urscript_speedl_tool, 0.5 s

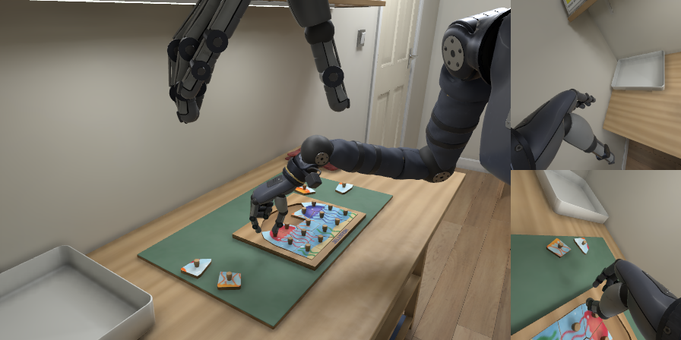R 24 472 801, -4 100 3, -100 -4 0, 13, tips 15 27 124, 15 67 126, 6 44 74, -10 40 66, -21 39 59. L 8 60 301, 0 100 0, 99 0 12, 96, tips 15 12 123, 21 -106 124, 4 -106 125, -13 -107 122, -28 -104 102. Base. Camera 543, 0 37 93, 100 1 0

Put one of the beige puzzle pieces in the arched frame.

speedl(in_tool([0.176, 0.132, 0.002, 0.05, 0.05, -1.35]), a=5) # right
rq_move(221) # right
set_thumb([0.000, 0.000, 0.000]) # right
set_index([0.000, 0.000, 0.000]) # right
set_middle([0.000, 0.000, 0.000]) # right
set_ring([0.000, 0.000, 0.000]) # right
set_little([0.000, 0.000, 0.000]) # right
speedl(in_tool([0.000, 0.000, 0.000, 0.00, 0.00, 0.00]), a=5) # left
rq_move(0) # left
set_thumb([0.000, 0.000, 0.000]) # left
set_index([0.000, 0.000, 0.000]) # left
set_middle([0.000, 0.000, 0.000]) # left
set_ring([0.000, 0.000, 0.000]) # left
set_little([0.000, 0.000, 0.000]) # left
set_base([0.000, 0.000, 0.000])
